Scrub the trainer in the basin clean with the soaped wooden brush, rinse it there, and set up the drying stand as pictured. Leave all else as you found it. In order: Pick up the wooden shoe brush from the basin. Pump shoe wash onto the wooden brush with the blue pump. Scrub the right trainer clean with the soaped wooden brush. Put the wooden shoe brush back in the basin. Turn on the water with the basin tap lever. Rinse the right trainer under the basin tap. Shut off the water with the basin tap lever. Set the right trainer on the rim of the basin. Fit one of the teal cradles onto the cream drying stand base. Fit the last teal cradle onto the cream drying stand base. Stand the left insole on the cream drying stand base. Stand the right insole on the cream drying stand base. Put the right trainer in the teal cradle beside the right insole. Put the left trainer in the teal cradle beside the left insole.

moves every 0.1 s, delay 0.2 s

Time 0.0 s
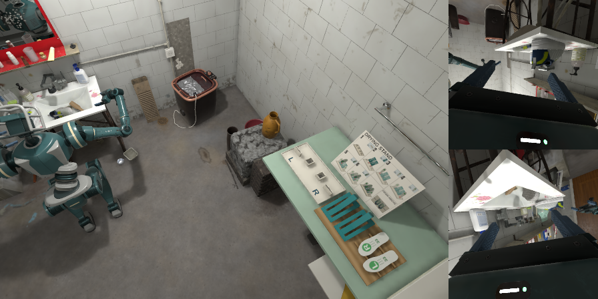C555 R252870625411544509490501400110e319877554 L121872538550533580421480558110e101868420

hold
R500498500 L500498500
R500492500e500492500 L500492500e500492500
R500484500e500484500 L500484500e500484500
R500477500e500478500 L500478500e500478500
R500473500e501476501 L500474500e499476500
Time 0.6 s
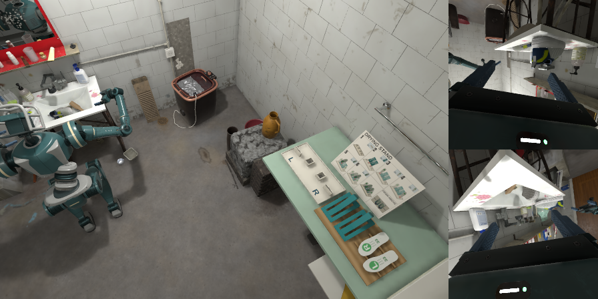C555 R252866625411544509490501400110e319874554 L121869538551533580421480558110e101865420

R500475500e501477501 L500475500e499477500
R500479500e500479500 L500478500e500479500
R500480500e500479500 L500479500e500479500
R500479500e500479500 L500479500e500479500
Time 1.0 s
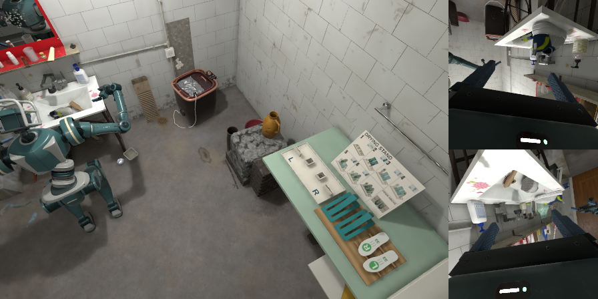C555 R252857624411544509490501400110e319866554 L121860538551533580421480558110e100857420

R500479500e500479500 L500479500e500479500
R500480500e500480500 L500480500e500480500
R500481500e500481500 L500481500e500481500
R500484500e499483499 L500484500e501483500
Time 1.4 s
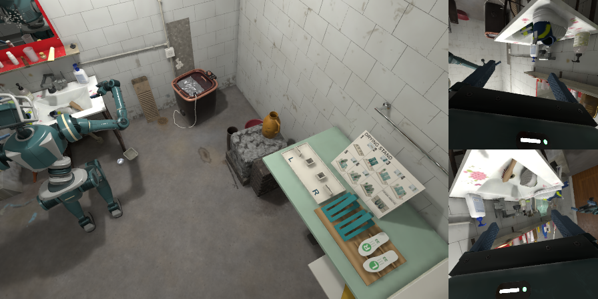C555 R252848625411544509490501400110e319857554 L121850538551533580421480558110e100848420

R500490500e499487498 L500490500e502487500
hold
hold
hold
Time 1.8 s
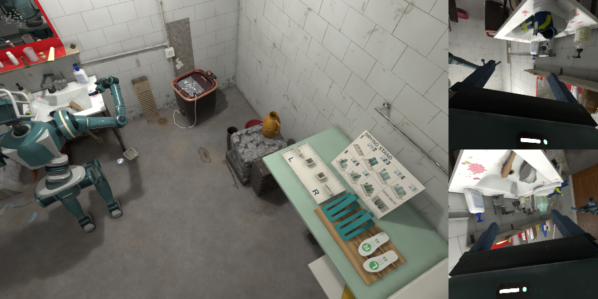C555 R252842624411544509490501400110e319850554 L121845538550533580421479558110e101841420

hold
hold
B500499500
B501495502
B501489503
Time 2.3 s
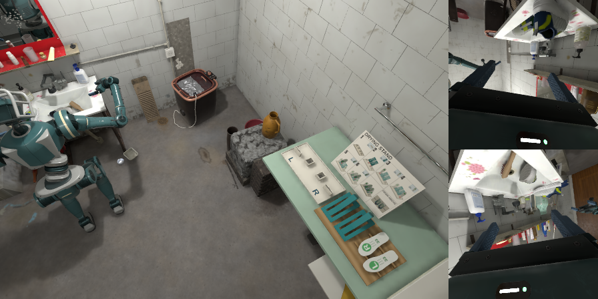C555 R252842625411544509490501400110e319850554 L121845538551533580421480558110e101841420

B502483505
B503478507
B504474508
B504470509
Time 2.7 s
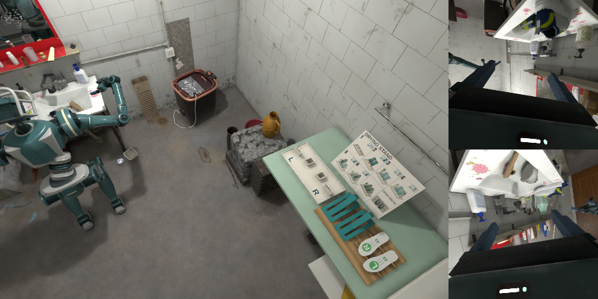C555 R255842629410544508492501400110e323850559 L125845540549533581421480557110e107841423

B505467510
B505465511
B505464511
B505463512
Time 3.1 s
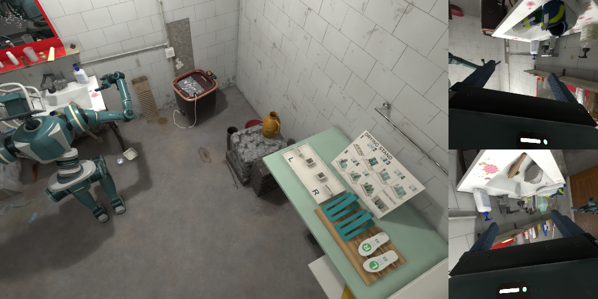C555 R262842639410544505495501400110e331850571 L134845547547533582419480555110e119841428

B505463512
B505465511
B505467510
B504470509
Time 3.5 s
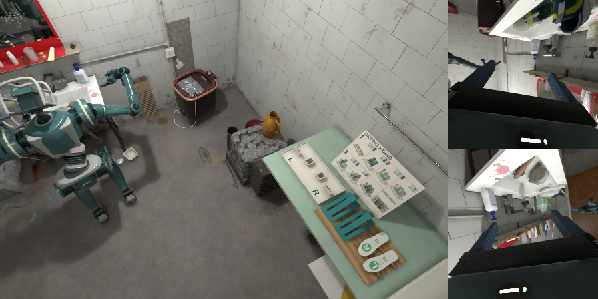C555 R267842649410544503498501400110e338850582 L142845553545533583417480552110e130841433

B504474508
B503478507
B502483505
B501489504
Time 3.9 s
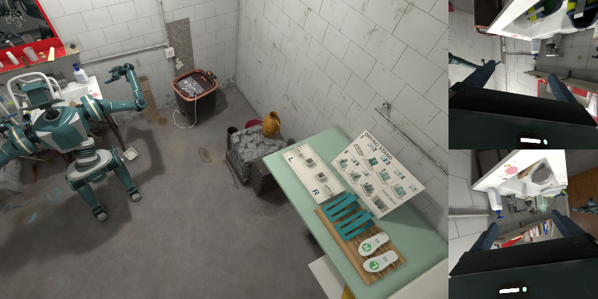C555 R273842658410544500500501400110e345850593 L150845559542533584416480550110e141841439

B501495502
hold
hold
hold
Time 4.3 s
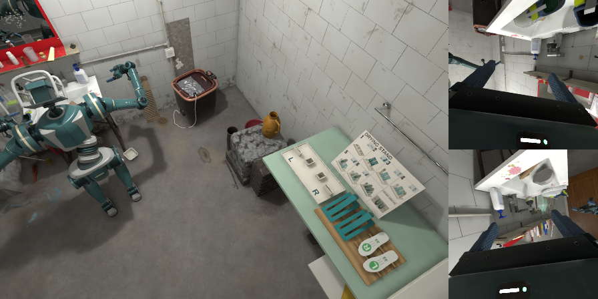C555 R274842661410544499501501400110e347850598 L152845561542533585415480549110e145841442

hold
R477515496509493495460
R454529491519485490500
R444535489523481488500
R447534489524479488500
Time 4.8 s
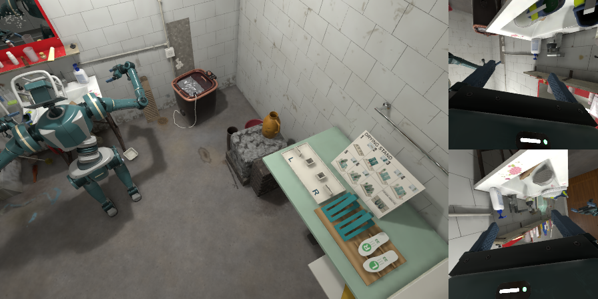C555 R271844660411546498505506400108e347850599 L152845560542533585415479549110e145841442

R449533490525477489500e474502525
R451532490525475489500e465510525
R453530491525474489500
R456528492525473490500
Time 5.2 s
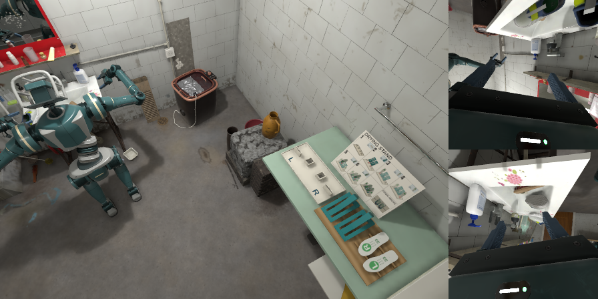C555 R245861655423564490542538417070e336849611 L152845561541533585415480549110e145841442

R458527492525472491500
R461526493524473491500
R463524494524473491500
R464523494524473491500
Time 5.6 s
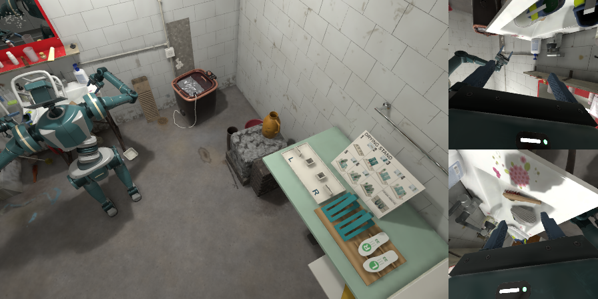C555 R229871652436576488571552452070e323853617 L152845561542533585415480549110e145841442

R465522495525473492500
R466522496525473492500
R466521496524473491500
R467520496524474491500
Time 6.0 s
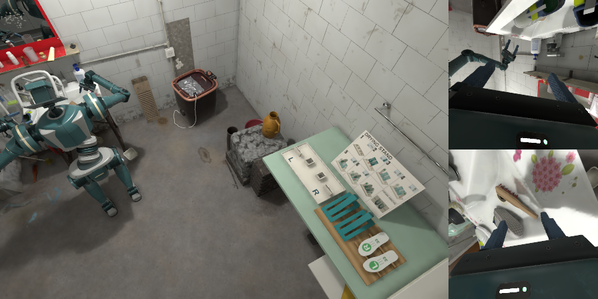C555 R212882649451587496587549510070e303855622 L152845561542533585415480549110e145841442

R468519497525474491500
R469519498525474491500
R469518498524474491500
R471516498522476492500
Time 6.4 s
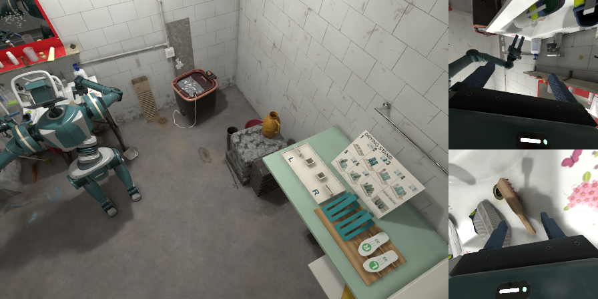C555 R198891647462592511578525557070e289854623 L152845561542533585415480549110e145841442

R481510498515485495500
R493504499506494498500
R499500500
R500499500500500500500
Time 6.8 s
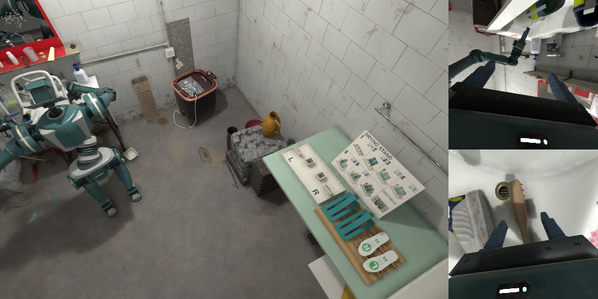C555 R188897646465590525560501580070e282854622 L152845560542533585415480549110e145841442

hold
R500500500
R499503501500500500494
R492515504502500499500
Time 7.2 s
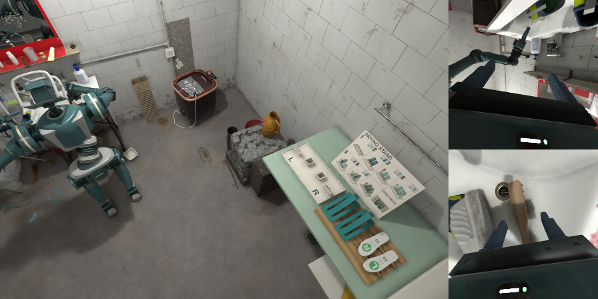C555 R188896646465590526559500581070e282854622 L152845560542533585415480549110e145841442

R485528507503500498500
R483534508503500497500
R484532509503500498500
R488528509
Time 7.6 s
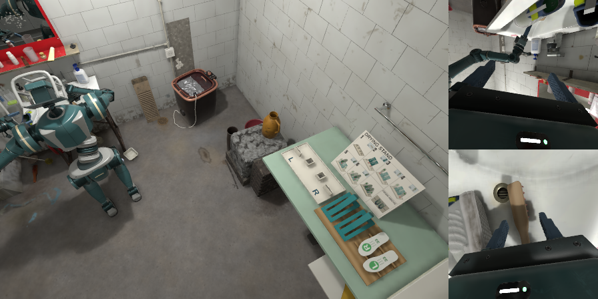C555 R184904648467590528559497581064e275856619 L152845561542533585415480549110e145841442

R491524508501500500500
R495514504501500500500
hold
R500500500
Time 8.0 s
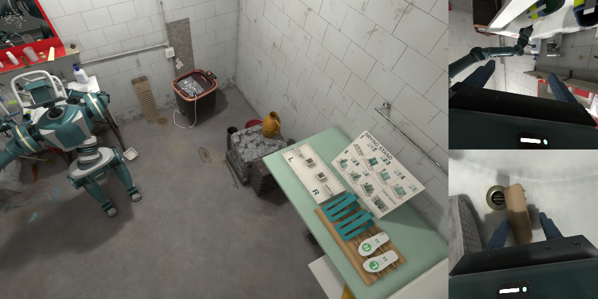C555 R179915652468590530559494581064e269857616 L152845561542533585415480549110e145841442

R501500501500500500460
R500500501500500500460
R500500500500500500460
R500500500500500500460
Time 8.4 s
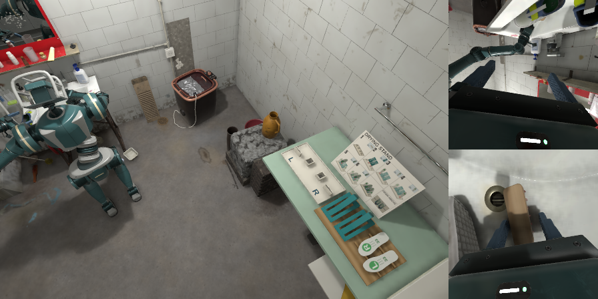C555 R179916652468590530559494581053e269858616 L152845560542533585415480549110e145841442

R500500500500500500490
R500500500500500500490
R500500500500500500490
hold
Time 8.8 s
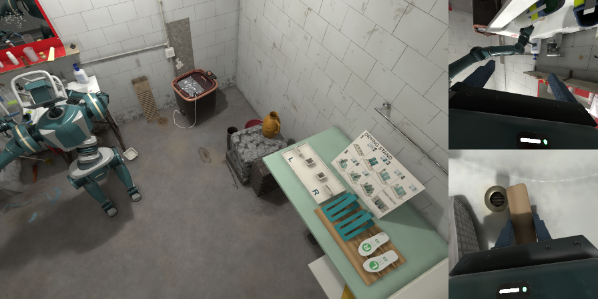C555 R179916652468590530559493581039e269858616 L152845561542533585415480549110e145841442

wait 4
R500498500
R502483498e505493507
R504466497e510488511
R508454496e513486513
R512451495e515486513
R516447496e517485514
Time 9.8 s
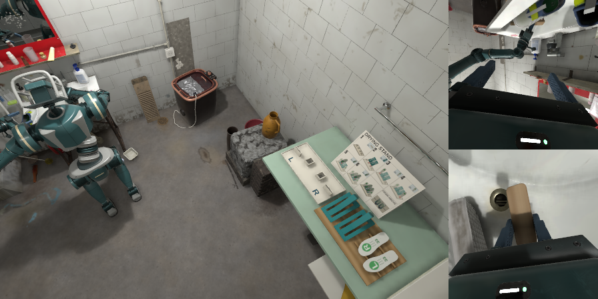C555 R181904651468590531559493581039e272854620 L152845561542533585415480549110e145841442

R518449495e516485513
R513467497e510490508
R505487499e504495503
hold
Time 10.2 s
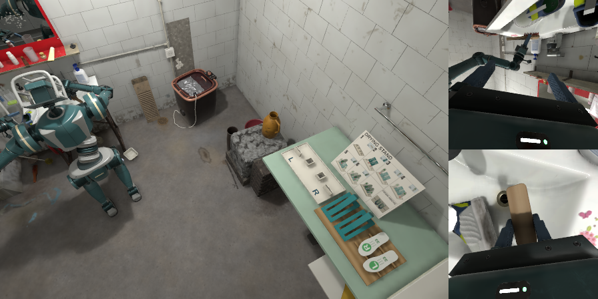C555 R187886649468590531559493581039e278849624 L152845560542533585415480549110e145841442

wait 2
B500500499
B500500491
B500500477
B500500461
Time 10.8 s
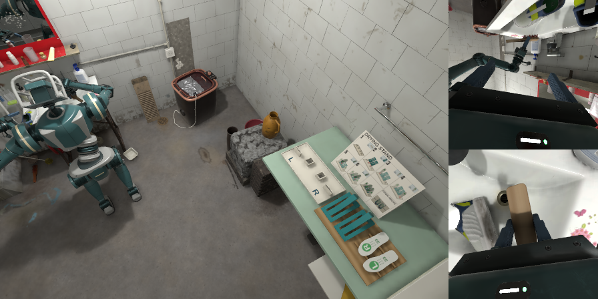C555 R187885649468590531559493581039e279848625 L152845561542533585416480549110e145841442

B500500447
B500500436
B500500429
B500500428
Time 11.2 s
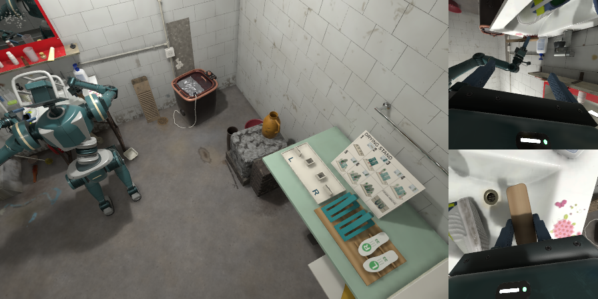C555 R205885656472590534569493572039e295848620 L159845573552533579422480560110e136841459

B500500431
B500500439
B500500449
B500500463
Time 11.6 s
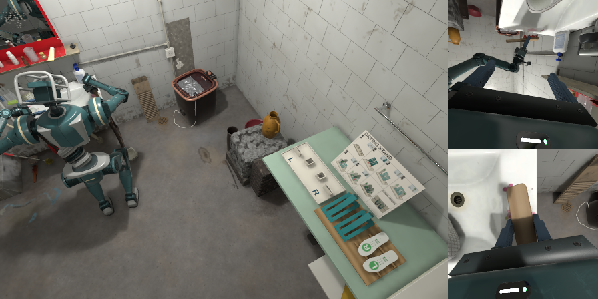C555 R232885663479590539581494559039e312848612 L172845590566533568435480573110e129841479

B500500480
hold
hold
hold
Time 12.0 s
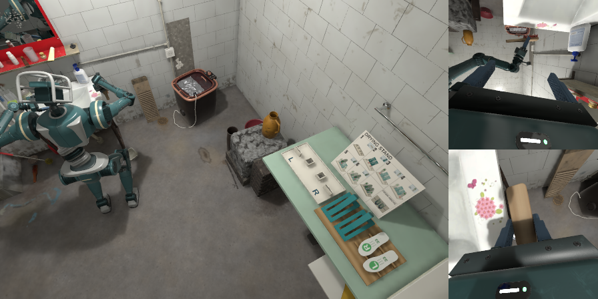C555 R250885665484590541587494549039e323848605 L182845599573533560444480580110e126841493

hold
hold
R494490504509494492500 L491496522505494506460
R489480508518488483500 L481492545509487511460e488480524
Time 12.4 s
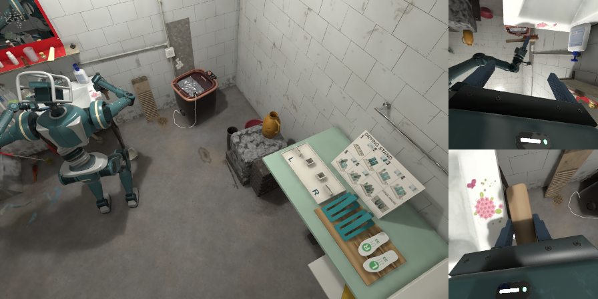C555 R250885665484590541587493549039e323848605 L181845599573533560443480580110e126841493

R485475510521486480500 L478490553511485514460e493495532
R486476509520486481500 L481492551511486514460e502517536
R486475509520486482500 L484493552510486514460e506524540
R484472510522485480500 L486495558510486516460e511525549
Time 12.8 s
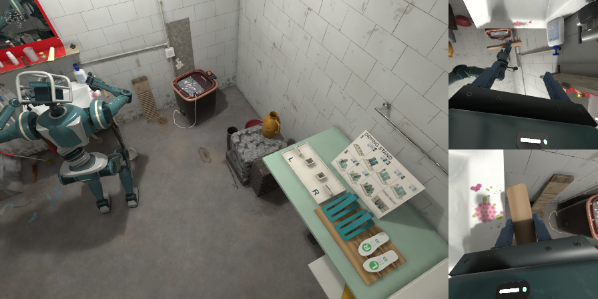C555 R245876668496578562571458557039e317843608 L174842618554535577436459564081e124840505

R482470510524484478500 L490496563510486519460
R481470510525484477500 L497500565509488521460
R481472510526483477500 L504502564508490523460
R480475509526483477500 L512504562508492525460
